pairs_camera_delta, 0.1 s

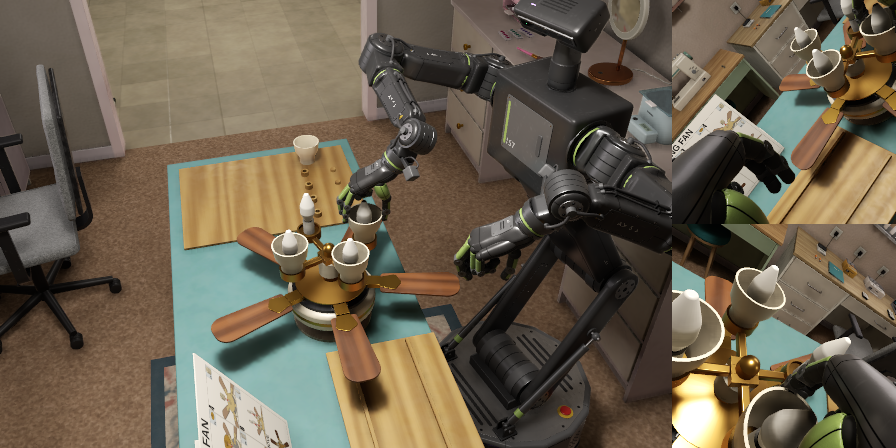R 69 -19 1538, 1 79 61, -100 0 2, 70, tips 15 8 125, 22 94 127, 6 92 126, -10 43 56, -22 42 51. L 273 87 1232, 3 77 63, 99 8 -15, 48, tips 15 -15 124, 24 -78 125, 6 -79 126, -9 -40 66, -22 -39 60. Base. Camera 1220, -4 -78 -63

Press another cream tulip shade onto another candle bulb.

R: position x=+0 y=+3 z=+2 rotation rx=-0.1 ry=+0.0 rz=+0.0 grip=-15 thumb thumb_x=+2 thumb_y=+27 thumb_z=-4 index index_x=-1 index_y=-6 index_z=+1 middle middle_x=+1 middle_y=-20 middle_z=-3 ring ring_x=+0 ring_y=+0 ring_z=+0 little little_x=+0 little_y=+0 little_z=+0 | L: position x=+0 y=+0 z=+0 rotation rx=-0.1 ry=+0.0 rz=+0.0 grip=+1 thumb thumb_x=+0 thumb_y=+1 thumb_z=+0 index index_x=+0 index_y=+0 index_z=+0 middle middle_x=+0 middle_y=-1 middle_z=+0 ring ring_x=+0 ring_y=+0 ring_z=+0 little little_x=+0 little_y=+0 little_z=-1 | base forward=+0 left=+0 turn_left=+0.0
